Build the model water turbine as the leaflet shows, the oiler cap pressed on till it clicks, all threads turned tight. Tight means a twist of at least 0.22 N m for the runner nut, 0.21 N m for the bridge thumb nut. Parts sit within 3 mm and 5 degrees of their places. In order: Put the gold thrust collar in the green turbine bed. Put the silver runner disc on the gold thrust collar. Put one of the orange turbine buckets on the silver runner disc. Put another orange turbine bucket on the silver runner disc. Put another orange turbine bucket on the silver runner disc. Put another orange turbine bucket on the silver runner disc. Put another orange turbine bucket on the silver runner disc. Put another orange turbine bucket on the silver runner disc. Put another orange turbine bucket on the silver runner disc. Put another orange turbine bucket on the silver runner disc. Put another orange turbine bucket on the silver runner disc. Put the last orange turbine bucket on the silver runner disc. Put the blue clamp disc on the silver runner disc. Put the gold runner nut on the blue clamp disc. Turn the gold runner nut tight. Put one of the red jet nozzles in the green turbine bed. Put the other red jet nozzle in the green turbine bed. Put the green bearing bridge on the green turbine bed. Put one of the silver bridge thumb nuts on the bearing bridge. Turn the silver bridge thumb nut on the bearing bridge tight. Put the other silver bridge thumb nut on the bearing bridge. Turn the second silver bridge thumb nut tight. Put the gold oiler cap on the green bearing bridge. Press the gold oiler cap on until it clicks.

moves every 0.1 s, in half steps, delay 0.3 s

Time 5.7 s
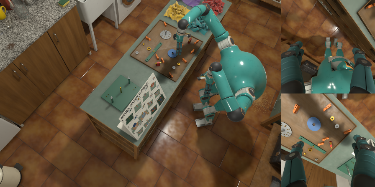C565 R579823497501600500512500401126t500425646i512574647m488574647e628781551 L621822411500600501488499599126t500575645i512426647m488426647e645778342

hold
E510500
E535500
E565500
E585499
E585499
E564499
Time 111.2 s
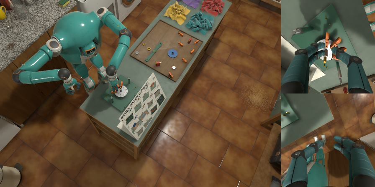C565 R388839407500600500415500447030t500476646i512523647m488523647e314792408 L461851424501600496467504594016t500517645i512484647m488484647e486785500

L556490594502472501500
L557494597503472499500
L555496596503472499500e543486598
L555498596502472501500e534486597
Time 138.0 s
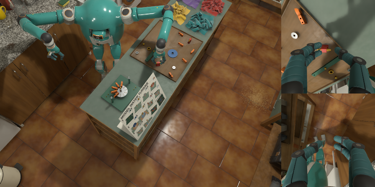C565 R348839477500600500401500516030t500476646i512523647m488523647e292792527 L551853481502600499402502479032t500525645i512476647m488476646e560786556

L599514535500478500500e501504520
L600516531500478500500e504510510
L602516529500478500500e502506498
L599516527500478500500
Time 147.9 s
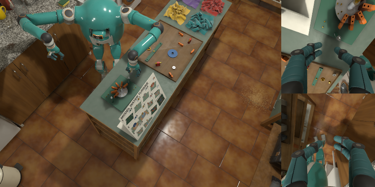C565 R348839477500600500401500516030t500476646i512523647m488523647e292792527 L501845450503600498402503517031t500525646i512476647m488476647e544786514

L589512565502444500500
L589512563502444500500
L590512561500444500500
L590514561500444500500
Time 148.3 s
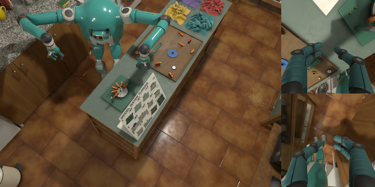C565 R348839477500600500401500516030t500476646i512523647m488523647e292792527 L523847467502600500405502470031t500525646i512476647m488476647e555786534

L590512561500444500500
L592512559500444500500
L594512558500444500500e505502570
L594512556500446500500
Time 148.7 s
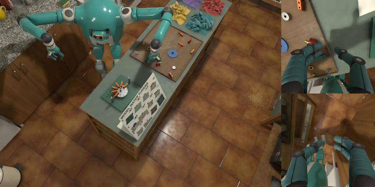C565 R348839477500600500401500516030t500476646i512523647m488523647e292792527 L540850479502600500423501437031t500525646i512476647m488476647e560786553

L593512554500446500500
L596514556500444500500
L597512554500444500500
L597512552500444500500
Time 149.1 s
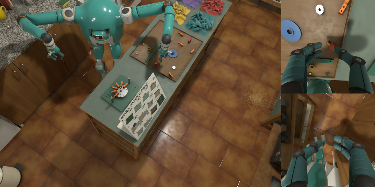C565 R348839477500600500401500516030t500476646i512523647m488523647e292792527 L561852492501600500456501410031t500525646i512476647m488476647e560786567

L599512551500444500500
L599512549500444500500e500504510
L598512548500444498500e502508502
L598514546500446498500
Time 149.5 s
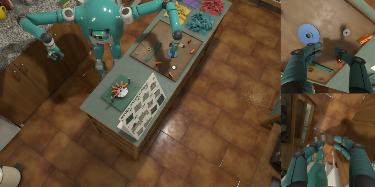C565 R348839477500600500401500516030t500476646i512523647m488523647e292792527 L583855504500600501497501400031t500525646i512476647m488476647e559785574

L598514546500444498500
L598514544500446498500
L594516542500448500500
L580516534500456500500
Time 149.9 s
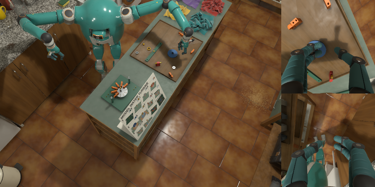C565 R348839477500600500401500516030t500476646i512523647m488523647e292792526 L605858515500600500539500408031t500525646i512476647m488476647e560786572

L567516528500464498500
L543518518502476498500
L524518508502488498500
L510512502500496498500
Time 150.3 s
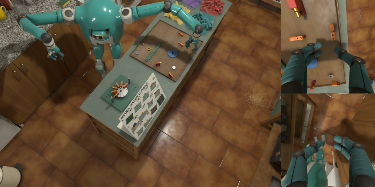C565 R348839477500600500401500516030t500476646i512523647m488523647e292792527 L623861523500600500570500428031t500525646i512476647m488476647e561789560

hold
hold
hold
hold
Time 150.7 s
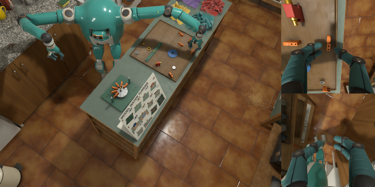C565 R348839477500600500401500516030t500476646i512523647m488523647e292792526 L628864525501600500576500435031t500525646i512476647m488476647e561791556

L500512500t500495500i500505500m500505500
L500526500
L500532498t500495500i500505500m500505500
L502530498t500495500i500505500m500505500
L502524500t500495500i500505500m500505500
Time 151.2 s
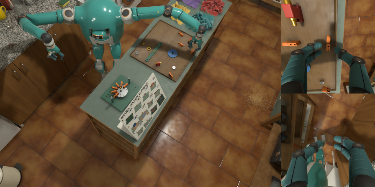C565 R347839477500600500401500516030t500476646i512523647m488523647e292792526 L628866525501600500575499434027t500523646i512478647m488478647e561792556

L500516500t500495500i500505500m500505500
L498508500t500495500i500505500m500505500
L500504500t500495500i500505500m500505500
Lt500495500i500505500m500505500
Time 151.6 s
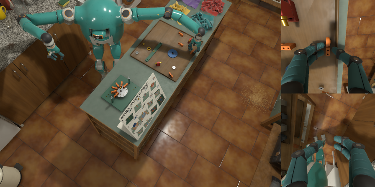C565 R348839477500600500401500516030t500476646i512523647m488523647e292792526 L628872525501600500575500434015t500516646i512484647m488484647e562793553

Lt500497499i500503499m500503499
Lt500491496i500507497m500507497
Lt500485493i500511495m500511495
L500498498t500484492i500512495m500512495
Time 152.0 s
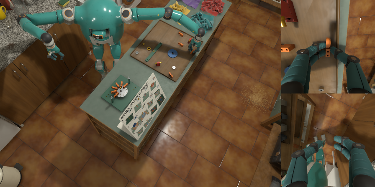C565 R347839477500600500401500516030t500476646i512523647m488523647e292792526 L628873525501600500575500434008t500513646i512488647m488487647e562794553

L496478499t500483492i500513495m500513495
L487458494
L457454482502500500500
L428460467
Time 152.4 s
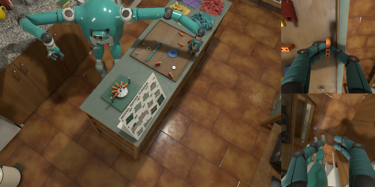C565 R348839477500600500401500516030t500476646i512523647m488523647e292792526 L628871525501600500575500434006t500512645i512488647m488488647e562793554

L410470455
L404482452
L402488452
L400488453
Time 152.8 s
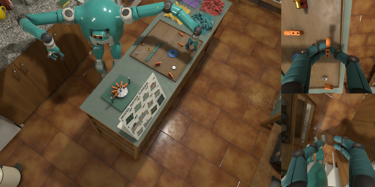C565 R347839477500600500401500516030t500476646i512523647m488523647e292792526 L614862518501600501575499434006t500512645i512488647m488488647e560787567

L400488453
L402488452
L402490452
L402490452
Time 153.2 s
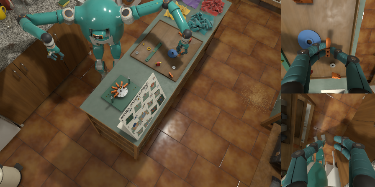C565 R348839477500600500401500516030t500476646i512523647m488523647e292792526 L592860507502600501575499434006t500512645i512488647m488488647e559784572

L401488450
L401488451
L402488452
L402488452
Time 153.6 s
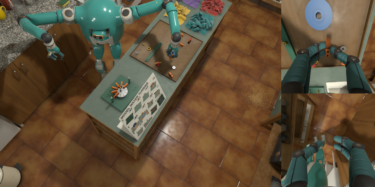C565 R348839477500600500401500516030t500476646i512523647m488523647e293792526 L571857496501600500576499434006t500512645i512488647m488488647e559784569

L402488452
L401488450
L403488450
L401488450
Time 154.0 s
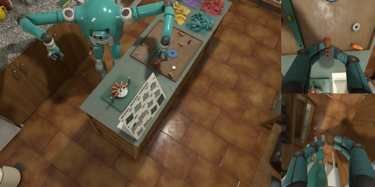C565 R348839477500600500401500516030t500476646i512523647m488523647e293792526 L549854486501600500575500434006t500512645i512488647m488488647e560785558

L404488452e486510421
L402488452e477504415
L402488452
L402488452
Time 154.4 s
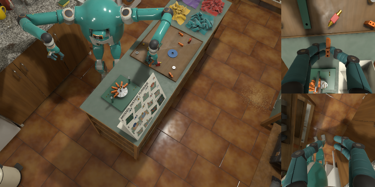C565 R348839477500600500401500516030t500476646i512523647m488523647e293792526 L527852474500600500576500434006t500512645i512488647m488488647e558788542

L401488450
L401488450
L403490450
L401488450
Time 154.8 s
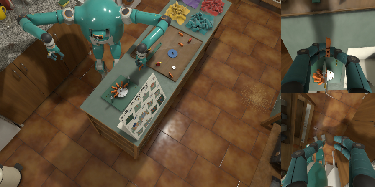C565 R348839477500600500401500516030t500476646i512523647m488523647e292792526 L505849464500600500576500434006t500512645i512488647m488488647e551789522

L402488452e430496426
L402488452e423492431
L401488450
L401490450
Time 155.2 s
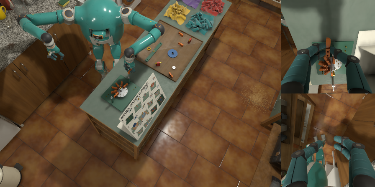C565 R348839477500600500401500516030t500476646i512523647m488523647e292792526 L483847453500600501576500435006t500512645i512488647m488488647e537790504

L402488452
L402488452
L401488450
L401488450
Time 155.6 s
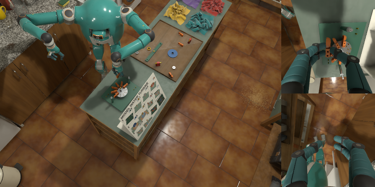C565 R348839477500600500401500516030t500476646i512523647m488523647e293792526 L461844442500600501576501435006t500512645i512488647m488488647e517789491

L404488452
L406488454
L421490462
L443494472
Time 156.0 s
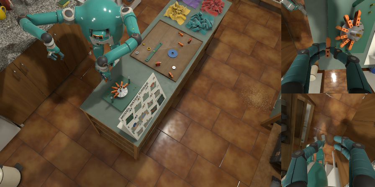C565 R348839477500600500401500516030t500476646i512523647m488523647e293792526 L440842431500600501576501435006t500512645i512488647m488488647e492790483

L471498484
hold
hold
L502500500498500500500
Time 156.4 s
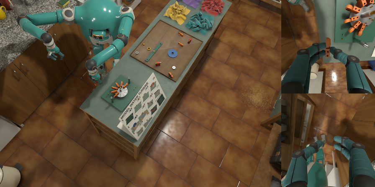C565 R347839477500600500401500516030t500476646i512523647m488523647e292792526 L427840425500600501576501435006t500512645i512488647m488488647e472791483

hold
hold
B500500501
B503496509
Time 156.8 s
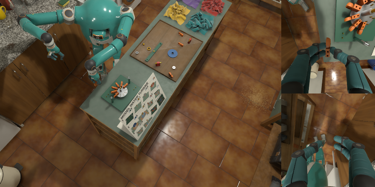C565 R348839477500600500401500516030t500476646i512523647m488523647e292792526 L427840424500600500576500434006t500512645i512488647m488488647e473790483

Lt500485493i500514494m500513494 B510490523
B517482539
B523476552
B527473561
B530471567
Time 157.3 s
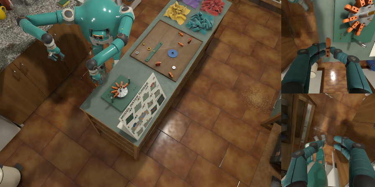C565 R350838472500600500401500511030t500476646i512523647m488523647e292792514 L432840423500600499579500438006t500512645i512488647m488488647e475790482

B530470568
B529472565
B526474559
B520479548
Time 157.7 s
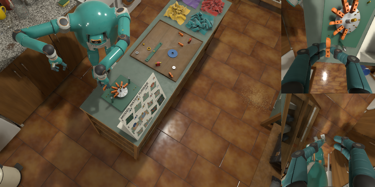C565 R359839446500600500400500492030t500476646i512523647m488523647e295792476 L449840413500600500589500454006t500512645i512488647m488488646e480790481

B514485534
B508493518
hold
hold
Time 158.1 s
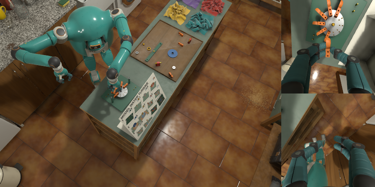C565 R372839425500600501403500475030t500476646i512523647m488523647e302792448 L465840408500600500595500470006t500512645i512488647m488488646e485791481

hold
hold
hold
hold
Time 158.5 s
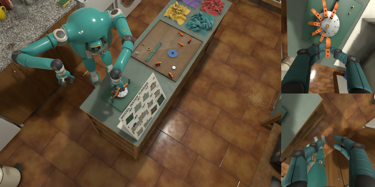C565 R374838424500600500404500474030t500476646i512523647m488523647e303792446 L468840409500600500596500471006t500512645i512488647m488488646e485790481

hold
hold
L500502500500516500500
L502506501500536500500
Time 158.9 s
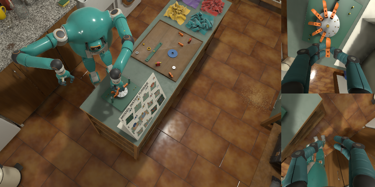C565 R374839424500600500404500474030t500476646i512523647m488523647e303792446 L468840408500600500596500471006t500512645i512488647m488488646e485791481

L502510501500558500500
L502510501500574500500
L502512501502580501500
L504512501502582501500
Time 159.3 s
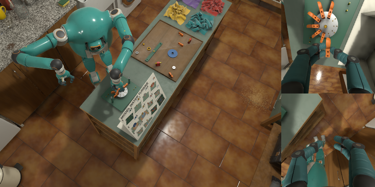C565 R374839424500600500404500474030t500476646i512523647m488523647e303792446 L468841409500600500585500448006t500512645i512488647m488488646e486791481

L502512501499584502500
L504512499499584502500
L504514501500584500500
L502514501501584498500
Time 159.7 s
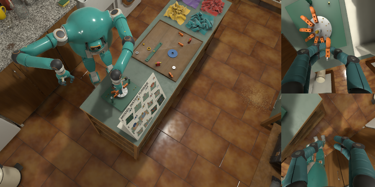C565 R374839424500600500404500474030t500476646i512523647m488523647e303792446 L468844409500600501539501408006t500512645i512488647m488488646e487793481

L502514501500584500500
L502514501502584501500
L504514501500584500500
L502516501500584500500
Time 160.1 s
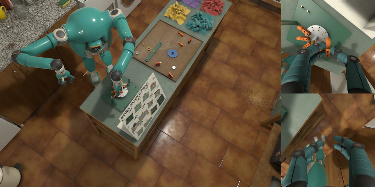C565 R374839424500600500404500474030t500476646i512523647m488523647e303792446 L469847409500600501476501403006t500512645i512488647m488488646e487795480

L504518501500584500500
L502520501500584500500
L502520501500582500500
L502522501498578499500
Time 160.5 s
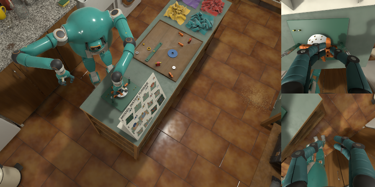C565 R374839424500600500404500474030t500476646i512523647m488523647e303792446 L470851409501600501423501436006t500512645i512488647m488488646e489797480

L504526501498568499500
L504528501500554500500
L502526501500532500500
L500524500501516498500
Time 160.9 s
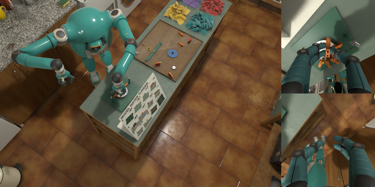C565 R374839424500600500404500474030t500476646i512523647m488523647e303792446 L470856409502600499401502489006t500512645i512488647m488488646e491800481

L500516500
hold
hold
hold
